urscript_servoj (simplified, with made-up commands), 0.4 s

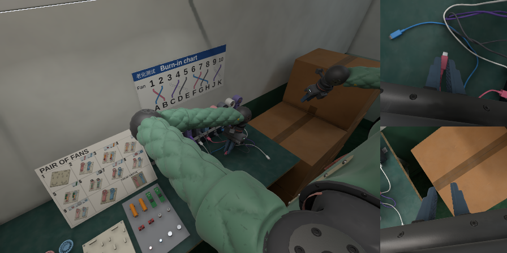R joints 104 110 -115 136 -124 67 -127, 482 -610 254, 44 -16 -88, -35 -94 0, 25. L joints 80 4 -110 97 -96 98 15, 575 -139 79, -7 46 -89, 99 15 0, 11. Torso joints 794. Base. Camera 122 372 842, 64 -40 -66, -57 -82 -5
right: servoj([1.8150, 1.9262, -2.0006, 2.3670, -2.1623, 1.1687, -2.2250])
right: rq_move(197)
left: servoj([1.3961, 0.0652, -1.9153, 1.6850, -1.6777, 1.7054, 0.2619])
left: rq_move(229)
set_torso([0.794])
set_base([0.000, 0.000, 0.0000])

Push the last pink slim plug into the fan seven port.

right: servoj([1.8149, 1.9260, -2.0007, 2.3658, -2.1615, 1.1681, -2.2259])
left: servoj([1.4977, 0.0391, -1.9083, 1.7646, -1.7198, 1.7344, 0.0014])
left: rq_move(255)
set_base([0.000, 0.000, 0.0001])
